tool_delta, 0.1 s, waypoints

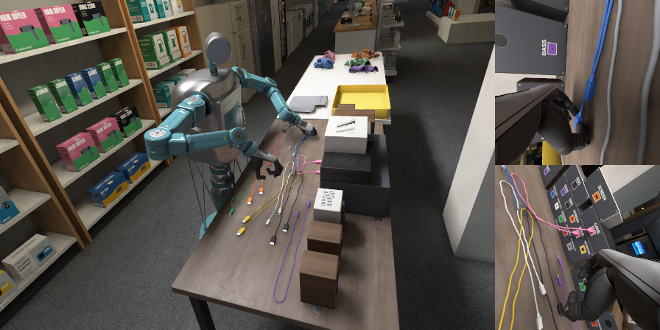R 10 665 955, 4 96 -27, 99 0 14, 18, tips 17 24 106, 17 70 108, 6 43 74. L 297 829 1632, 37 78 50, -81 0 59, 6, tips 17 -31 106, 18 -62 108, 6 -43 74. Base. Camera 830, -6 52 85, 99 12 0

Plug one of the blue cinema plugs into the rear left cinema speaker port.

R500500500500500499501t500500500i500499500m500500499 L500501500500500500496t500498500i500505500m500500500 B500500500
